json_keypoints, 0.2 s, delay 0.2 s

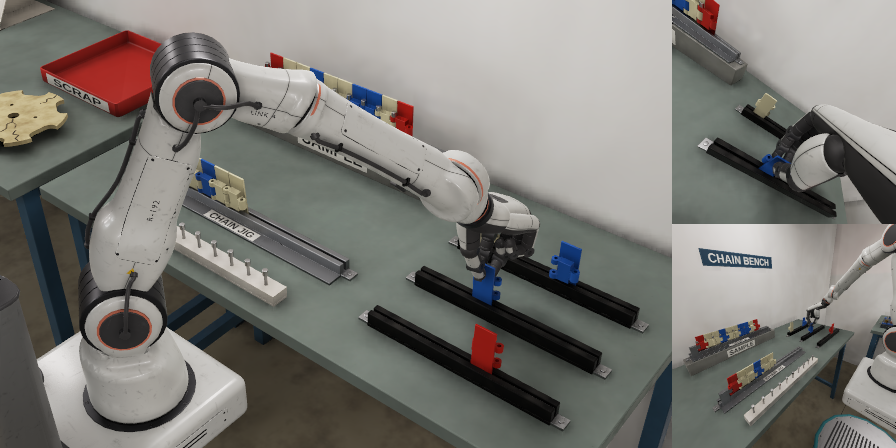R 603 -267 103, 4 0 -100, 100 -3 4, 0, tips 22 54 176, 34 75 177, 9 76 177, -14 57 91, -30 56 82. Base. Camera -471 -874 1097, 60 53 -60, 65 -76 -2
{"arm": {"points": [598.3, -267.5, 222.7, 593.2, -267.1, 102.4, 613.2, -267.7, 103.2], "thumb": [21.5, 54.3, 175.7], "index": [33.5, 75.3, 177.2], "middle": [9.1, 75.9, 177.2], "ring": [-13.9, 56.8, 90.8], "little": [-30.2, 56.3, 81.6]}, "base": [0.0, 0.0, 0.000]}

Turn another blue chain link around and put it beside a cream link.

{"arm": {"points": [598.3, -267.7, 226.9, 593.3, -267.1, 106.6, 613.3, -267.8, 107.4], "thumb": [22.4, 64.3, 172.3], "index": [32.9, 71.3, 176.1], "middle": [8.7, 71.0, 175.3], "ring": [-13.8, 57.7, 84.8], "little": [-29.2, 57.3, 77.6]}, "base": [-0.1, 0.0, 0.000]}
